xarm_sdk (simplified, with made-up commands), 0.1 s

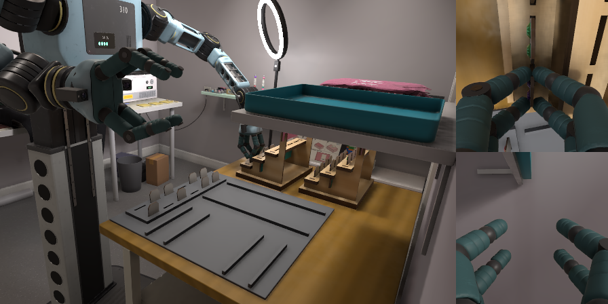R 552 -389 403, 99 14 -1, 1 0 100, 48, tips 18 -32 131, 19 32 131, -19 32 131, -19 -32 131. L 429 367 84, 17 -4 -98, 95 -25 18, 0, tips 19 8 131, 19 -8 131, -19 -8 131, -19 8 131. Base. Camera 785 -735 470, -36 88 -31, 92 40 5
right.set_servo_cartesian([552.0, -388.8, 403.2, 90.3, -0.2, 98.1])
right.set_gripper_position(364)
right.move_thumb(18.5, -32.1, 131.2)
right.move_index(18.6, 32.0, 131.0)
right.move_middle(-18.6, 32.0, 130.7)
right.move_ring(-18.6, -31.5, 130.9)
left.set_servo_cartesian([428.8, 366.7, 84.1, 169.8, -0.5, 75.4])
left.set_gripper_position(0)
left.move_thumb(18.9, 7.8, 131.0)
left.move_index(18.6, -7.9, 131.5)
left.move_middle(-18.6, -8.5, 131.0)
left.move_ring(-18.6, 7.9, 131.0)
base.move(0.0, 0.0, 0.0)

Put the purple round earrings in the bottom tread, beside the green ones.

right.set_servo_cartesian([552.0, -388.8, 403.3, 90.3, -0.3, 98.1])
right.set_gripper_position(365)
right.move_thumb(18.5, -32.3, 131.3)
right.move_index(18.6, 31.9, 131.0)
right.move_middle(-18.6, 32.7, 130.7)
right.move_ring(-18.6, -31.6, 131.0)
left.set_servo_cartesian([428.1, 367.2, 88.0, 169.8, -0.5, 75.3])
left.set_gripper_position(60)
left.move_thumb(18.9, 12.9, 130.4)
left.move_index(18.6, -13.4, 130.9)
left.move_middle(-18.6, -12.9, 130.4)
left.move_ring(-18.6, 13.0, 130.5)
base.move(0.1, -0.1, 0.0)
